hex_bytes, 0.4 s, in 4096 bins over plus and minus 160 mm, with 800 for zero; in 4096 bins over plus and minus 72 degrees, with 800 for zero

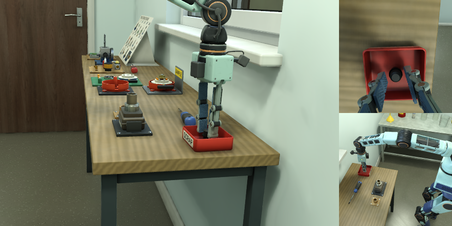R 108 291 948, 0 100 0, 48 0 -88, 35. Base. Camera 1139, 1 26 96, 100 -4 0

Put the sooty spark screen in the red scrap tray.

7FF80377A800800800B90800800800
